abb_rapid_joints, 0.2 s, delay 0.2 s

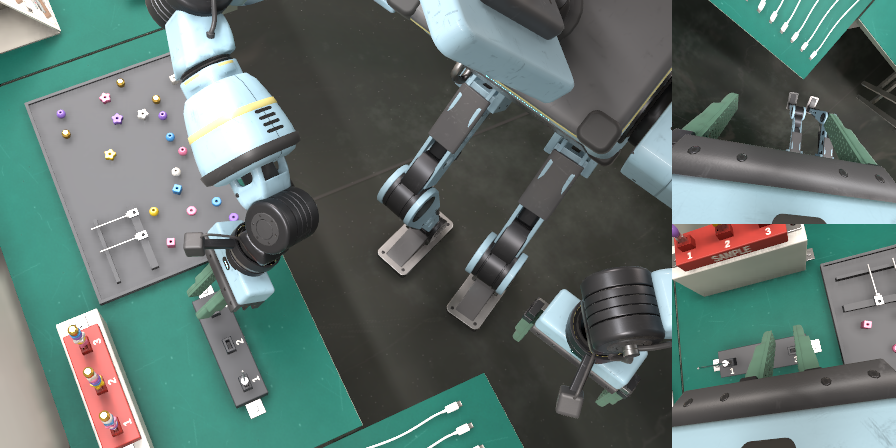R joints 139 21 -117 98 -113 75 -72, 619 -140 893, 54 -25 -80, -43 -90 0, 24. L joints 7 132 40 114 128 -82 45, 426 284 1056, 0 0 -100, 0 -100 0, 110. Torso joints 351. Base. Camera 833 216 2099, -32 -22 -92, -64 76 4
T_ROB_R: MoveAbsJ [139.2,21.2,-117.5,98.2,-112.7,75.4,-72.5], vmax, fine, tool0;
T_ROB_R: g_MoveTo 24.3;
T_ROB_L: MoveAbsJ [6.7,132.4,40.1,114.5,128.0,-81.5,45.2], vmax, fine, tool0;
T_ROB_L: g_MoveTo 110.0;
Set_torso [351.2];
Set_base [0.0,0.0,0.0];

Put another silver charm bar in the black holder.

T_ROB_R: MoveAbsJ [137.5,29.4,-113.1,90.9,-95.1,73.8,-92.8], vmax, fine, tool0;
Set_base [0.0,-0.1,0.0];
